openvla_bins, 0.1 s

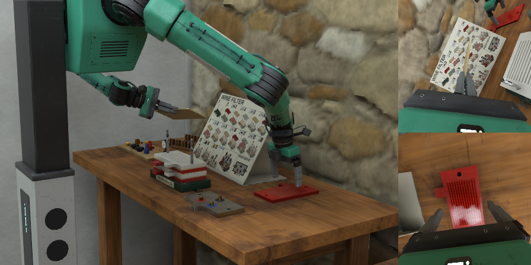R 293 154 2023, 14 94 30, 52 19 -83, 110. L -92 -82 2236, 93 29 21, -24 95 -22, 3. Base. Camera 1457, 0 -98 -21

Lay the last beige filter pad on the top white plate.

128 128 128 128 128 128 255 127 134 108 144 136 124 1 128 128 128
